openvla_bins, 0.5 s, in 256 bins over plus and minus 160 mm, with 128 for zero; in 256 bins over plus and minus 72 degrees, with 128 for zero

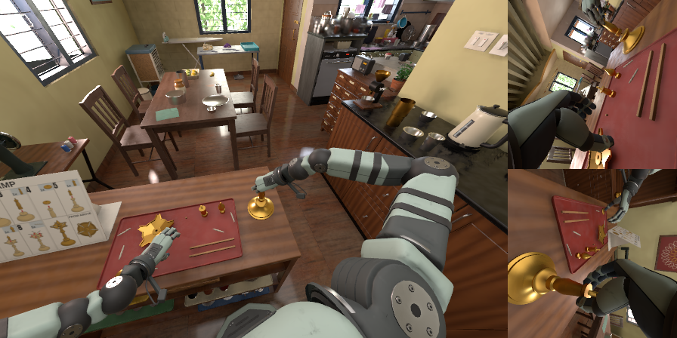R 33 76 677, -11 22 97, -95 26 -17, 21, tips 12 20 104, 20 52 105, 6 55 105, -8 36 47. L -281 260 580, -10 34 93, -32 88 -36, 52, tips 13 -7 105, 18 -72 105, 3 -72 105, -10 -72 102. Base. Head -27 46. Camera 1548, 0 -70 -72

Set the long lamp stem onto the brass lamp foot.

128 132 131 128 128 128 18 128 128 128 128 128 128 128 128 128 128 128 128 128 128 128 128 128 128 166 128 128 128 128 128 128 128 128 128 128 128 128 128 128 128 128 128
